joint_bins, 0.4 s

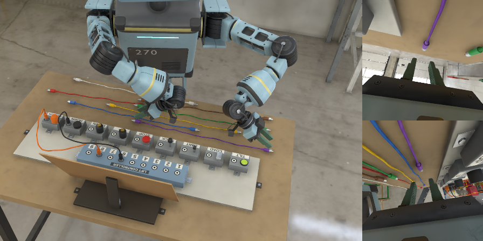R joints 127 -7 -123 92 118 -104 16, 355 -78 62, -23 -73 -64, 96 -29 -1, 32. L joints 125 51 -125 108 51 -98 -45, 511 446 60, 21 74 -64, -96 28 1, 32. Torso joints 425. Base. Camera 1569 14 1234, -71 5 -71, 3 100 4

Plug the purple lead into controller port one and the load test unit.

122 127 125 125 123 131 128 49 122 126 127 126 124 132 131 49 128 128 128 128
